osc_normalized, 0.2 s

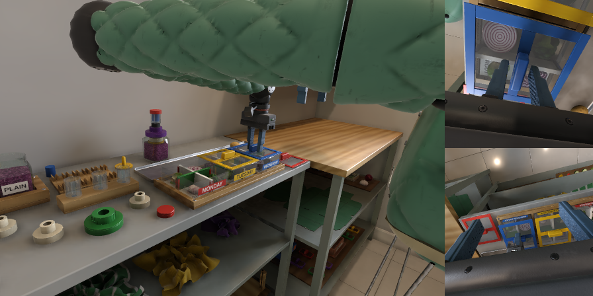R 410 -62 1109, 0 0 -100, 0 100 0, 110. L 608 -107 916, 0 1 -100, 100 0 0, 30. Base. Camera 112 603 1164, 65 -71 -29, -72 -69 6

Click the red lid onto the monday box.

[0.000, 0.000, 0.000, 0.000, 0.000, 0.000, -1.00, 0.000, 0.003, 0.029, 0.000, 0.000, 0.000, 0.45, 0.000, 0.000, 0.000]
